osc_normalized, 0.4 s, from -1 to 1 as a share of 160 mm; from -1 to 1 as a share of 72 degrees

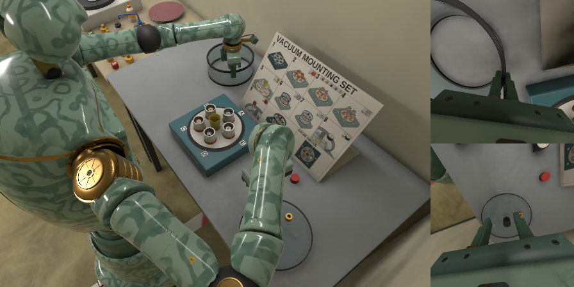R 382 -367 161, 1 -1 -100, 99 -12 1, 47. L 645 134 66, 1 0 -100, -48 -88 0, 7. Base. Camera 122 -597 842, 29 51 -81, 83 -56 -6

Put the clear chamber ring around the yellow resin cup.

[0.000, 0.000, 0.000, 0.000, 0.000, 0.000, 0.14, -0.009, -0.004, 0.108, 0.000, 0.000, 0.000, 1.00, 0.000, 0.000, 0.000]
